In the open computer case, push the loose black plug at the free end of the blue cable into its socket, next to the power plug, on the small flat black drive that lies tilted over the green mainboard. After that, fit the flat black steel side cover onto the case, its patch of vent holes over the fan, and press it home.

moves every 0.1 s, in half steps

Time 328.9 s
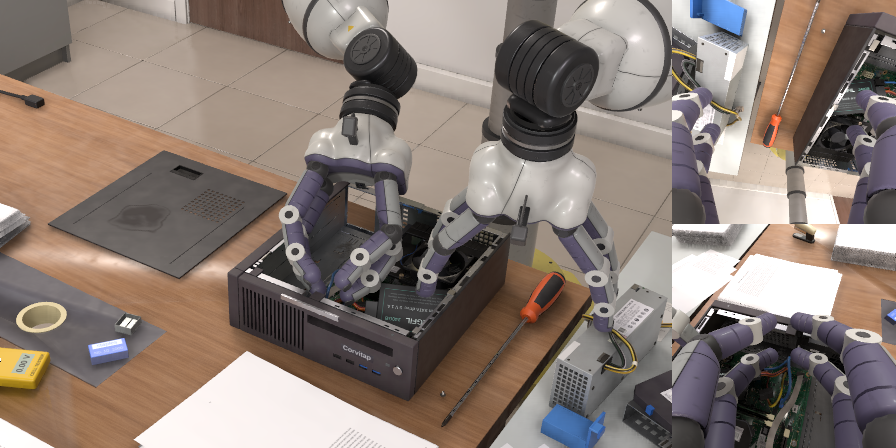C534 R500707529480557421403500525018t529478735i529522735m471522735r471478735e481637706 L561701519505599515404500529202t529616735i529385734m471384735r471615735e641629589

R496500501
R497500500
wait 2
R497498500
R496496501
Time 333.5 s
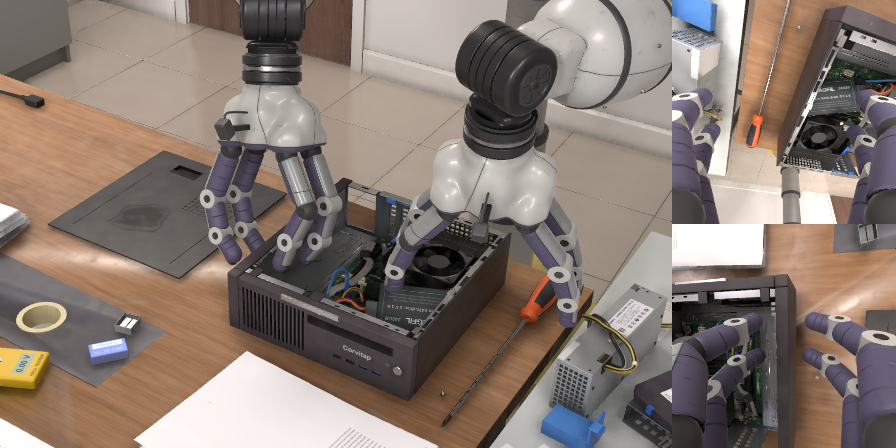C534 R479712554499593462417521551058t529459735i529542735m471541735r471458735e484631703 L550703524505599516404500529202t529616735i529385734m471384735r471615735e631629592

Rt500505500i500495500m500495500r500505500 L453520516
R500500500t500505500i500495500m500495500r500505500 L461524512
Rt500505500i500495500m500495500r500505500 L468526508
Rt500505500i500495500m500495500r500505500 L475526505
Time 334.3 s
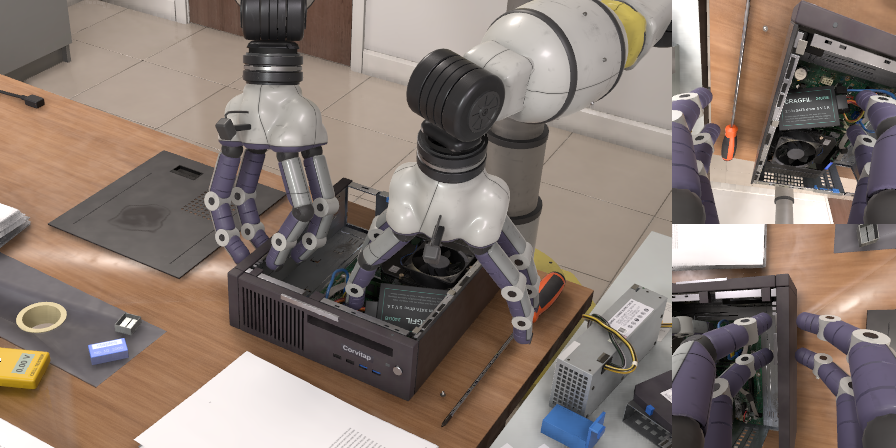C534 R479712554499593462417521551032t529472735i529529735m471529735r471471735e484631703 L538714527505599516404500529202t529616735i529385734m471384735r471615735e616631599

Rt500505500i500495500m500495500r500505500 L497520500
Rt500505500i500495500m500495500r500505500 L500518500
Rt500505500i500495500m500495500r500505500 L500516500
Rt500505500i500495500m500500499r500505500 L497510500
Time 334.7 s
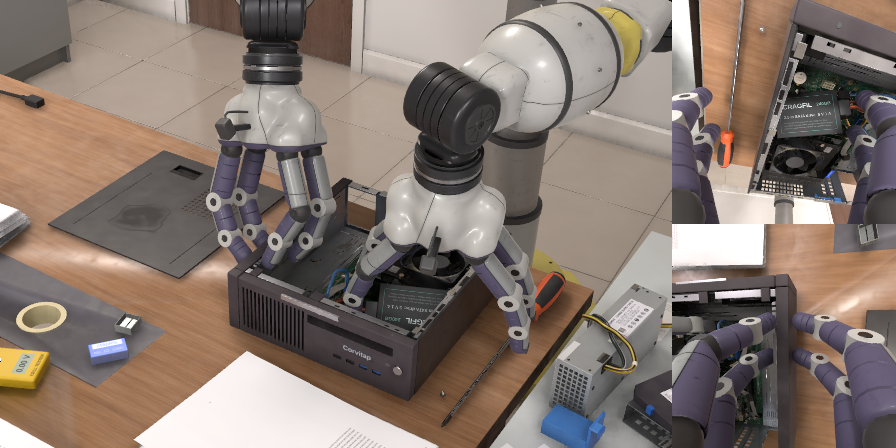C534 R479712554499592462417520551019t529479735i529523735m471524735r471477735e484631703 L538718528505599516404500529202t529616735i529385734m471384735r471615735e616633599

Rt500501500i500495500r500505500
Rt500499500i500495500r500505500
Ri500500499r500505500 L502498499
Rr500505500
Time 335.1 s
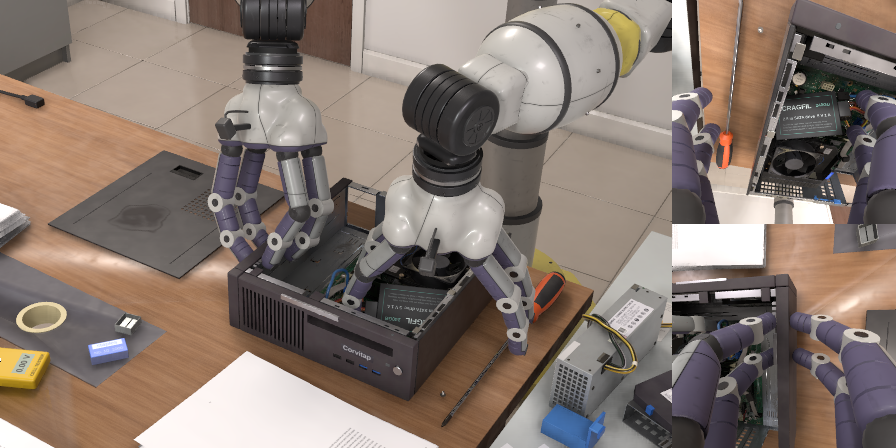C534 R479712554499592462417521551017t529478735i529521735m471525734r471483735e484631703 L538718528505599515404500529202t529616735i529385734m471384735r471615735e616633599

Ri500501500m500501501r500505500 L500502500
Rr500505500 L501504502
Rt500501500r500501500 L501506502
Rt500512495i500484494m500484494r500514493
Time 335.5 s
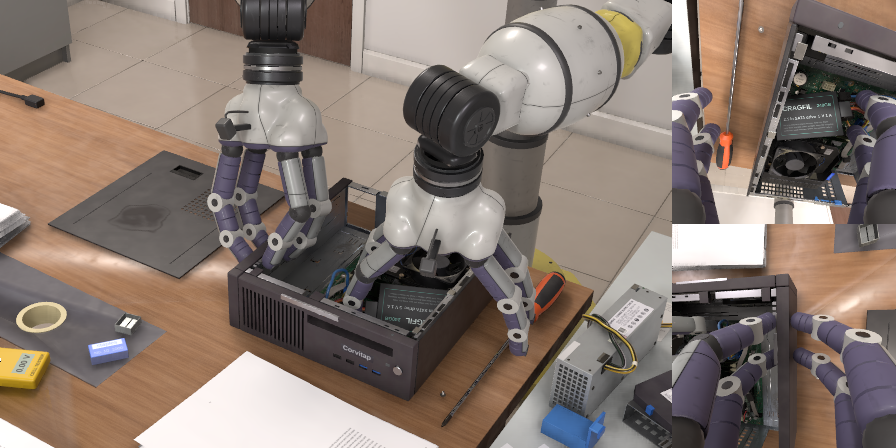C534 R479712554499592462417521551018t529479735i529522735m471526735r471488735e484631703 L538719528505599515404500529202t529616735i529385734m471384735r471615735e617633599

Rt500523490i500469485m500468486r500529484 L501506502
Rt500530485i500458478m500458479r500537478 L501504502
Ri500461480m500461481r500533481 L503504500
L503502500
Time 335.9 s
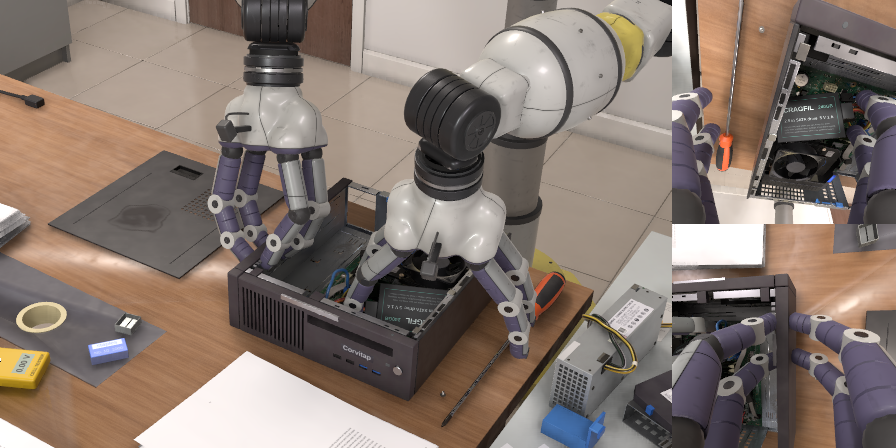C534 R479713554499593462416520551011t529482734i529518733m471521733r471494731e485631703 L538720528505599515404500529202t529616735i529385734m471384735r471615735e617634599

L504502502
L506502501
Lt501499500
hold
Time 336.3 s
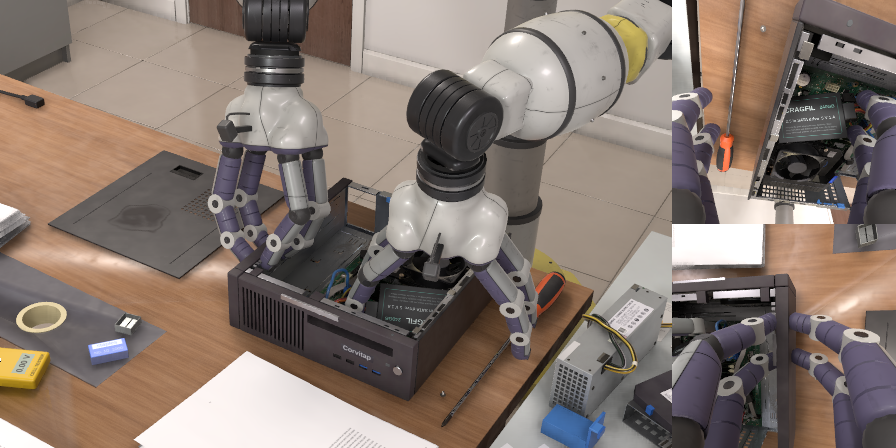C534 R479713554498593463416519551011t529482734i529518733m471521733r471494731e485630703 L539720528504599515404500529202t529616734i529385734m471384735r471615735e619635598

hold
hold
hold
L501498502
